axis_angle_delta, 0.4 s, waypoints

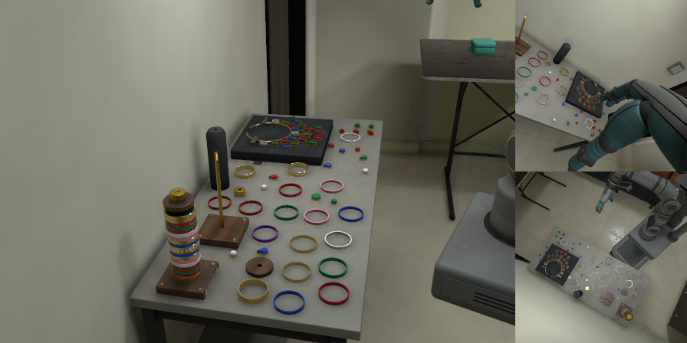R 308 -244 470, 0 0 -100, 100 0 0, 81, tips 13 -10 103, 18 89 104, 3 90 105. Base. Camera 8 953 709, 50 -72 -48, -84 -55 -4

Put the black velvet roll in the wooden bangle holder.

position: -0.1 0.1 0.0; rotation: -0.60 -0.80 0.00 0.1
base: 0.4 -0.4 1.1
